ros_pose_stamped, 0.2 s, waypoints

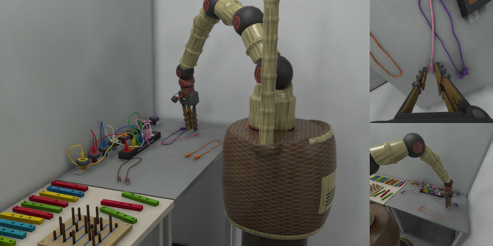R 589 -388 52, -5 -17 -99, 95 -31 0, 23. Base. Camera -595 1581 734, 51 -81 -28, -85 -53 0
pose: {position: {x: 0.5886, y: -0.3876, z: 0.0521}, orientation: {x: 0.807, y: 0.584, z: -0.069, w: 0.053}}
gripper: {position: 0.0228}
base: {forward: 0.0000, left: 0.0000, turn_left: 0.000}

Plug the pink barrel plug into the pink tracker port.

pose: {position: {x: 0.5900, y: -0.3857, z: 0.0413}, orientation: {x: 0.814, y: 0.574, z: -0.069, w: 0.051}}
base: {forward: 0.0000, left: -0.0001, turn_left: 0.000}
